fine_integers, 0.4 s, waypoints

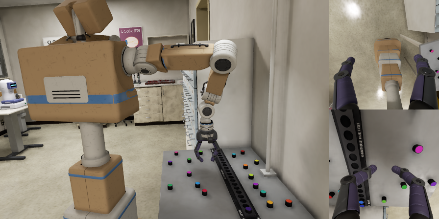R 141 -497 61, 4 1 -100, -26 97 0, 32, tips 0 -24 146, 0 24 146. L 407 48 330, 0 0 -100, 0 -100 0, 126, tips 0 75 146, 0 -74 147. Base. Camera -816 -608 523, 93 29 -22, 29 -96 -6
14065,-49673,6149,-4037,30783,30,3238,0,-2450,14601,0,2448,14639,40670,4791,33022,-31392,6,50,12610,0,7457,14601,0,-7407,14654,0,0,0

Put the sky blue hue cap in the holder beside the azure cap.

793,-47293,5437,-4080,31101,-4,3309,0,-2458,14599,0,2524,14636,40624,4807,33033,-31387,4,55,12610,0,7457,14601,0,-7407,14654,0,4,3
